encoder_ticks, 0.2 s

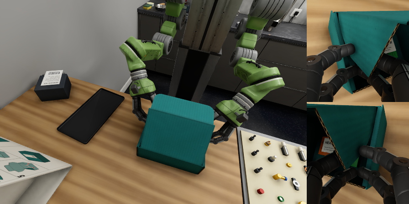R joints 8 -29 77 66 64 -103 110, 558 -131 985, 48 46 -75, 27 -89 -38, 3, tips 20 -9 147, 18 10 145, -18 6 147, -18 -9 146. L joints -1 -35 83 63 54 -93 113, 560 81 988, 51 -44 -74, -24 -90 37, 0, tips 18 4 145, 18 -11 145, -18 -5 146, -18 5 146. Torso joints 731. Base. Camera 879 -53 1427, -67 -15 -73, -30 95 9
2137,1717,2922,2796,2774,875,3304,3,20,-9,147,18,10,145,-18,6,147,-18,-9,146,2037,1654,2997,2763,2662,989,3339,0,18,4,145,18,-11,145,-18,-5,146,-18,5,146,731,0,0,2048

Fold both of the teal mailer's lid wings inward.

2138,1709,2948,2777,2789,827,3344,22,19,-20,147,18,23,146,-18,19,147,-18,-20,146,2040,1658,2996,2754,2669,984,3341,0,18,-18,132,18,18,129,-18,28,125,-18,-28,125,731,0,0,2048
